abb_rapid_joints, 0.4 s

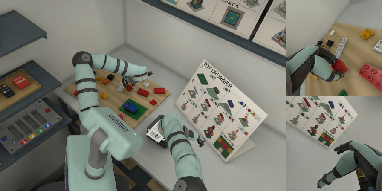R joints 144 32 -95 101 -114 89 -107, 461 86 186, 0 0 -100, 100 0 0, 81, tips 13 -10 103, 18 89 104, 3 90 105. L joints 49 126 -59 115 -128 104 -78, 307 599 58, 1 1 -100, 53 -85 0, 26, tips 13 -20 104, 18 -58 105, 3 -58 105. Torso joints 160. Base. Camera 134 -476 1140, 16 67 -73, 98 -22 1
T_ROB_R: MoveAbsJ [144.3,32.1,-94.9,100.7,-113.7,88.8,-107.2], vmax, fine, tool0;
T_ROB_R: g_MoveTo 80.6;
T_ROB_R: Set_thumb [12.6,-10.3,103.3];
T_ROB_R: Set_index [17.8,89.0,104.3];
T_ROB_R: Set_middle [3.4,89.6,105.3];
T_ROB_L: MoveAbsJ [48.7,126.3,-58.7,114.6,-127.9,104.3,-77.7], vmax, fine, tool0;
T_ROB_L: g_MoveTo 25.9;
T_ROB_L: Set_thumb [12.8,-19.5,104.3];
T_ROB_L: Set_index [18.4,-57.8,105.2];
T_ROB_L: Set_middle [3.4,-58.3,105.1];
Set_torso [160.4];
Set_base [0.0,0.0,0.0];

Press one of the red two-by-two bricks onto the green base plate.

T_ROB_L: MoveAbsJ [45.5,116.9,-44.8,121.8,-134.1,127.0,-68.9], vmax, fine, tool0;
T_ROB_L: g_MoveTo 11.4;
T_ROB_L: Set_thumb [16.3,-43.5,96.3];
T_ROB_L: Set_index [17.5,-43.1,100.5];
T_ROB_L: Set_middle [3.6,-49.5,102.3];
Set_base [-0.1,0.0,0.0];
